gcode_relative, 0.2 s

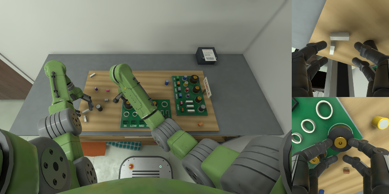R 470 94 61, 5 -4 -100, 60 80 -1, 29, tips 18 -22 146, 18 23 146, -18 12 143, -18 -13 143. L 407 350 57, -37 -24 -90, 54 -84 0, 52, tips 18 34 146, 18 -34 147, -18 -34 147, -18 34 147. Base. Head 0 60. Camera 100 2 744, 50 0 -87, 0 -100 0

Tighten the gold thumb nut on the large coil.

T1 G91 G1 X2.3 Y6.6 Z0.0 A0.4 B0.1 C24.0 S30.5
T1 M100 (index) 0.0 -0.9 -0.2
T1 M100 (middle) 0.0 4.9 1.6
T1 M100 (ring) 0.0 -4.2 1.6
T2 G91 G1 X0.0 Y0.0 Z0.0 A0.0 B0.0 C0.0 S51.3
